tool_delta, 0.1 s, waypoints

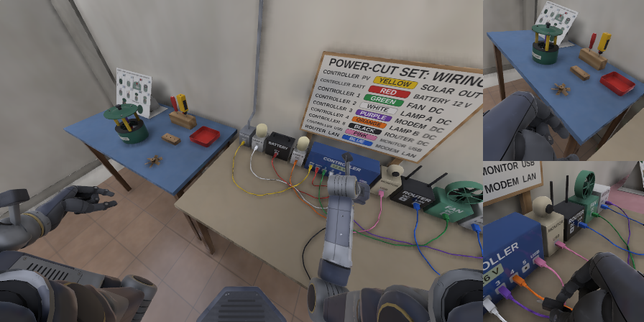R 432 554 381, 10 83 55, 98 0 -19, 1, tips 16 36 124, 16 58 126, 7 45 63, -10 43 56, -22 42 51. L -382 411 247, 56 70 45, 62 0 -78, 11, tips 15 -28 125, 15 -65 126, 6 -43 74, -10 -40 66, -22 -39 60. Base. Head 0 46. Camera 670, 0 72 70, 100 0 0

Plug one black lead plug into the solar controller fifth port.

R514556534484500522499t502518493i503482493m500500501r500500500l500500500 L500500500500500500501t500500500i500500500m500500500r500500500l500500500 B500500500 E502499
